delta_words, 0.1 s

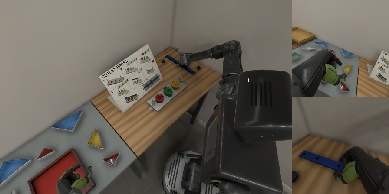R 238 871 959, -33 88 35, 75 2 66, 26, tips 15 19 124, 15 75 125, 6 44 74, -10 40 66, -21 40 59. L -261 564 95, 11 64 76, 99 1 -15, 18, tips 15 -24 124, 15 -70 126, 7 -44 74, -10 -40 66, -21 -39 59. Base. Camera 886, -5 81 58, 100 6 0

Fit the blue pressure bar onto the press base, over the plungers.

R right 0 close 7t500505500i500495500m500500500r500500500l500500500 L tipaway 0 close 1t500499500i501500500m500500500r500500500l499500500 B500500500
